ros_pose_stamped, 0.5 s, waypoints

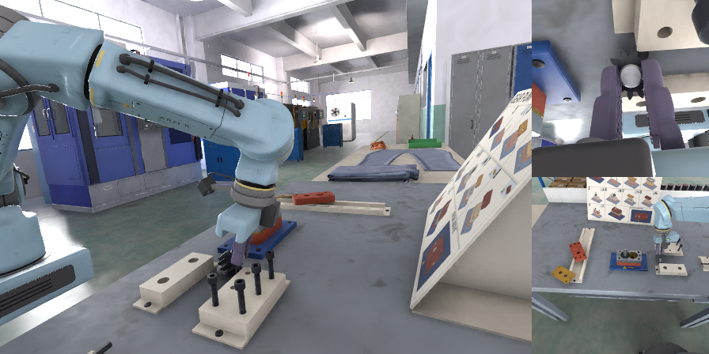R 182 -545 42, -5 27 -96, -98 -18 0, 15. Camera -171 -785 237, 87 46 -18, 45 -89 -8
pose: {position: {x: 0.1819, y: -0.5447, z: 0.0415}, orientation: {x: -0.761, y: 0.634, z: 0.109, w: 0.088}}
gripper: {position: 0.0151}

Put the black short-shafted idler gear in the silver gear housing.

pose: {position: {x: 0.2183, y: -0.5307, z: 0.1065}, orientation: {x: -0.833, y: 0.552, z: -0.030, w: -0.009}}
gripper: {position: 0.0003}
